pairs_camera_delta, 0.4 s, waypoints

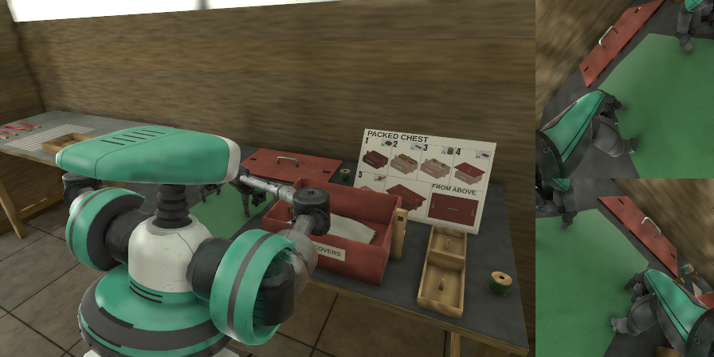R -60 117 1252, 6 89 46, 36 -45 82, 39, tips 15 11 124, 15 87 125, 6 43 74, -10 40 66, -21 39 59. L -236 73 1357, 4 89 46, -67 37 -64, 37, tips 15 -13 124, 15 -85 125, 6 -44 74, -10 -40 66, -21 -39 59. Base. Camera 1499, -6 -88 -47

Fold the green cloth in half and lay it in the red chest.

R: position x=-5 y=+5 z=-5 rotation rx=-0.5 ry=-0.1 rz=+0.1 grip=-15 thumb thumb_x=+0 thumb_y=+15 thumb_z=+0 index index_x=+1 index_y=+0 index_z=+0 middle middle_x=+0 middle_y=+0 middle_z=-1 ring ring_x=+0 ring_y=+0 ring_z=+0 little little_x=+0 little_y=+0 little_z=+0 | L: position x=-4 y=+5 z=-7 rotation rx=-0.3 ry=-0.1 rz=+0.3 grip=-22 thumb thumb_x=+0 thumb_y=-15 thumb_z=+0 index index_x=+1 index_y=+17 index_z=+0 middle middle_x=+0 middle_y=+1 middle_z=-1 ring ring_x=+0 ring_y=+0 ring_z=+0 little little_x=+0 little_y=-1 little_z=-1 | base forward=+0 left=+0 turn_left=+0.0
